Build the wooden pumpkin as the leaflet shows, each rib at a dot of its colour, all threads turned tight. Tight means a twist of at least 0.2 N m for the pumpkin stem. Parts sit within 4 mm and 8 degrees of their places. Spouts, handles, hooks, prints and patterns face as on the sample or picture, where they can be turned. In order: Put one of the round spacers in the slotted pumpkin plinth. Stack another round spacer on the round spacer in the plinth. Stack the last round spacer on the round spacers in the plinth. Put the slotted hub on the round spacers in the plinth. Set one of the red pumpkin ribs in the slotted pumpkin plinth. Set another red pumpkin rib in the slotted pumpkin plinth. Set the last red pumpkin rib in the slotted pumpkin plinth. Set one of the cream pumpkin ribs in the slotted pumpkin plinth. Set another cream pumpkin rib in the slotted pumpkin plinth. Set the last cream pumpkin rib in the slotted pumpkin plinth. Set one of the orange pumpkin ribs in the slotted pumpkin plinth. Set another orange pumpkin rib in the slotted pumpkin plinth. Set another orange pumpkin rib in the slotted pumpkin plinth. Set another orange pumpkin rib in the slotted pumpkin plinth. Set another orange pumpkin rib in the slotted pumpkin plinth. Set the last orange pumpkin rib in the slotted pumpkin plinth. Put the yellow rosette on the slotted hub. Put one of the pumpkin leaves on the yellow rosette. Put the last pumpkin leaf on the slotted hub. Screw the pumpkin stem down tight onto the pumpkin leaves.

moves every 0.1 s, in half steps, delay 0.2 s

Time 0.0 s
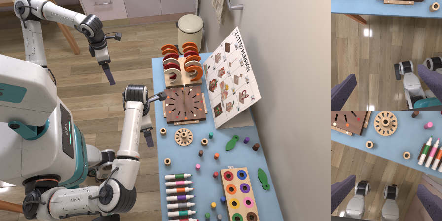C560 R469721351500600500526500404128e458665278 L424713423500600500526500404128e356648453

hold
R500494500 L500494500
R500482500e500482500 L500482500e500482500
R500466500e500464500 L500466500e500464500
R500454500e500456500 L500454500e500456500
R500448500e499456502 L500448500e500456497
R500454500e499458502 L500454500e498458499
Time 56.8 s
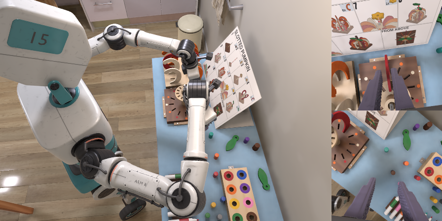C560 R523712353511599508556500417046e504660275 L528738419526597502509500400019e438674438

L477492543498440506500
L476498545498440506500
L476502542499440504500
L474504541497440503500
L474504541496440505500
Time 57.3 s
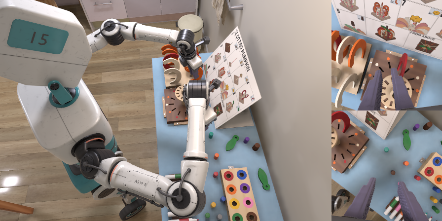C560 R523712353511599508556500417046e504660275 L522732430518598512555500417019e437668439

L476506542496438505500
L475506539496440502500
L474506538496440502500
R500500500 L474506538496440502500
L477508538494440501500
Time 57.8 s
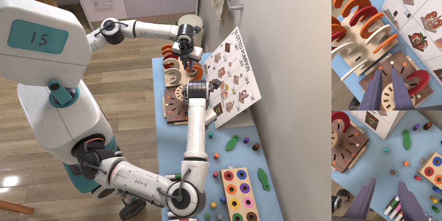C560 R523712353511599508556500417046e504660275 L515733441507599516592500461019e436668440

L475508539494440501500
L475506539494440501500
L477506538496440499500
L477508538496440499500
L477508538496440499500
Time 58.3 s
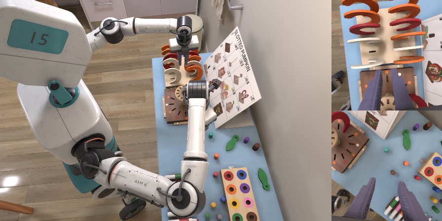C560 R523712353511599508556500417046e504660275 L509735452498599512598500519019e435670443

L480508538496440499500
L480508538497440497500
L478508536497440497500
L477506538497440495500
L478506539497440495500
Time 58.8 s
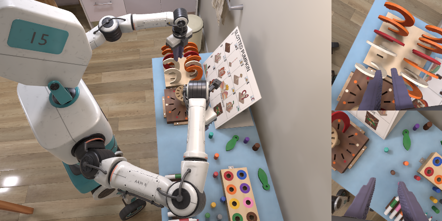C560 R523713353511599508556500417046e504660275 L503737462495600505571500570019e432672448

L481506539498440496500
L482508537498440496500
L481508536498440496500e474492525
L481506536498444496500e475492524
L486504530501456496500e479500522
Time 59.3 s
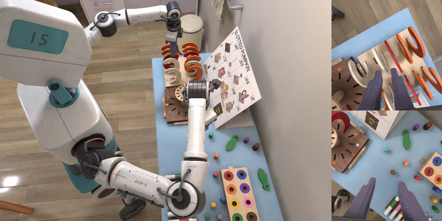C560 R523713353511599508556500417046e504660275 L497739473498600500521500598019e426673457

L489504520501470498500
L495502509500484500500
hold
hold
L500514500
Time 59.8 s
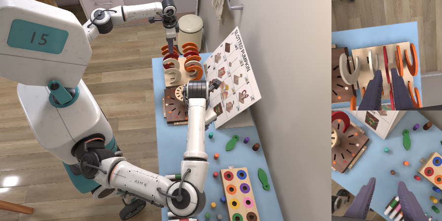C560 R523712353511599508556500417046e504660275 L494740479500600500490500599019e421672461

L502528501
L502540501
L500546500
L500540500
L500530500
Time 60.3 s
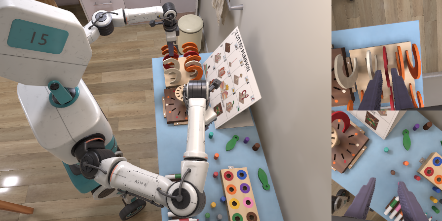C560 R523712353511599508556500417046e504660275 L494748479499600500490500600019e422676461

L500516500
L500506500
hold
hold
L500498500501500498481
hold
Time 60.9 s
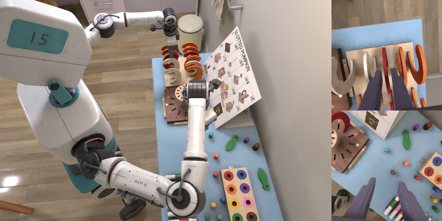C560 R523712353511599508556500417046e504660275 L494753479499600500490500600019e422678461

L500500500500500500500
hold
hold
hold
hold
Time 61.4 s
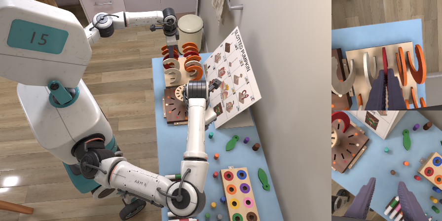C560 R523712353511599508556500417046e504660275 L494752479500600500490500600005e421678462

hold
L500482500
L500458500
L500430500
L500412500
L500404497500502500500
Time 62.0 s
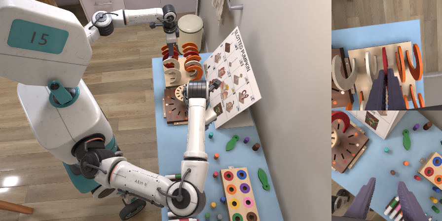C560 R523713353511599508556500417046e504660275 L494746479500600500490500600005e421676462

L501402493500504500500
L502400488499506502500
L502402481499512502500
L504416464500524500500
L506436445500536500500
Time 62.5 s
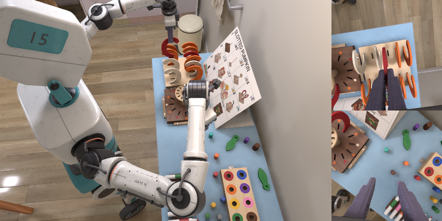C560 R523712353511599508556500417046e504660275 L495719477500600500494500600005e423664458

L510468428500546500500
L513496418500552500500
L513508415500556500500
L513510415500556500500
L513514415500556500500
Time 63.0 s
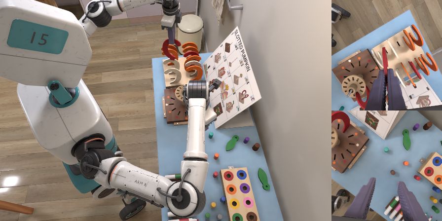C560 R523712353511599508556500417046e504660275 L497708459500600500535499594005e423657454

L513522415497556500500
L510536418497554500500
L510552428500546500500e513516490
L507574457500528500500e511526499
L503590484
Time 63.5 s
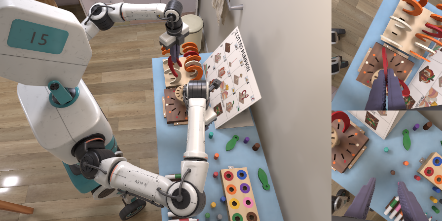C560 R523712353511599508556500417046e504660275 L500715436500600500578500563005e426658451

L500596500498502499500
L499592502
L500572500
L500548500
L499524502
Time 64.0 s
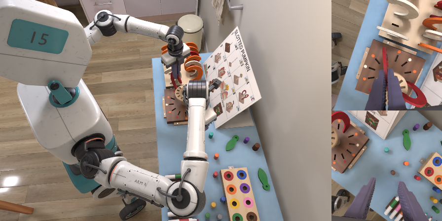C560 R523712353511599508556500417046e504660275 L500740432500600500583500556005e428668453

L499508502
L500500500
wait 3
L500502500
L503506500
L503510500
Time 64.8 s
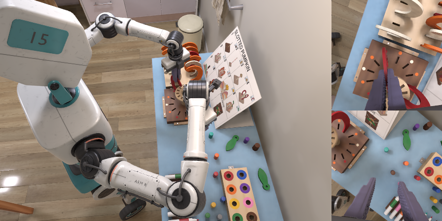C560 R523712353511599508556500417046e504660275 L500744432501600500583499556005e428672454

L501512498
L501512498
L500510500
L500510500
L500510500
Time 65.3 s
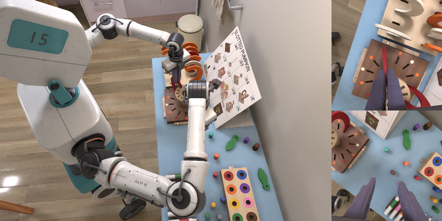C560 R523712353511599508556500417046e504660275 L501747432500600500583500556005e429673453

L500510500
L500512500
L500512500
L500508500
hold
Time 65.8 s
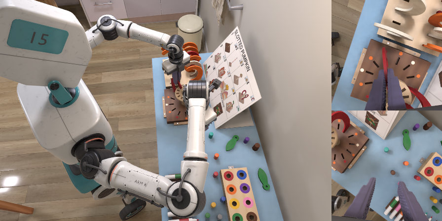C560 R523712353511599508556500417046e504660275 L501750432500600500583500556005e429675453

hold
L500502500500500500514
hold
hold
hold
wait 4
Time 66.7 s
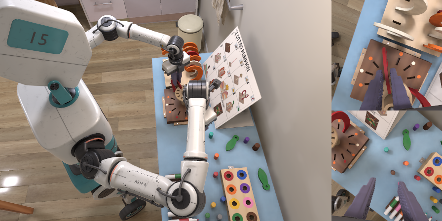C560 R523712353511599508556500417046e504660275 L501751432500600500583500556019e429675453

hold
hold
hold
L500480500
L500458500
L500436500
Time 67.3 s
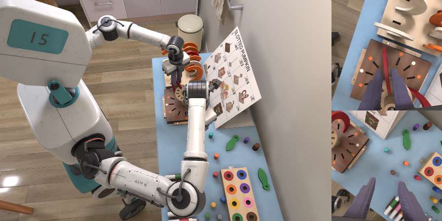C560 R523712353511599508556500417046e504660275 L501749432500600500583500556019e429674453

L500424500
L500434500
L500454500
L500476500
hold
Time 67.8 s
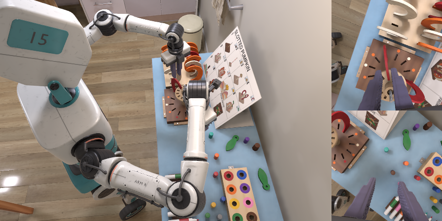C560 R523712353511599508556500417046e504660275 L501733432501600500583499556019e428667453

L500500500
hold
B500500499
B500500488
B500500472
L503500497 B500500459
R501500496 B500500457
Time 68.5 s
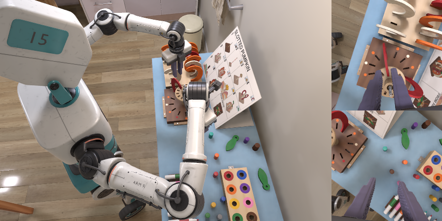C560 R523712350511599507554500416046e503660273 L503731429501600500584500554019e429666452

B500500467
B501500485
R499500504 L499500504 B508500496
B522500498
B537500496
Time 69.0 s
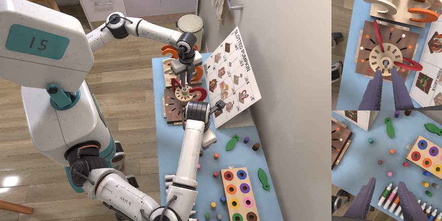C560 R523712335512599507544500410046e493660260 L512731416500600500590499544019e442666446

B549500493
B554499492
B553499492
B546500493
B535500494
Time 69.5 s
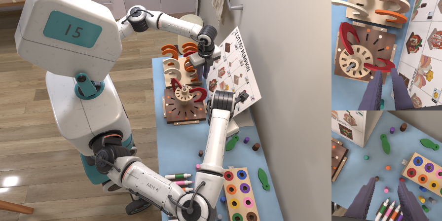C560 R544713343512599506542500409046e510660267 L535732424500600500591500542019e463666454

B521500497
hold
hold
hold
hold
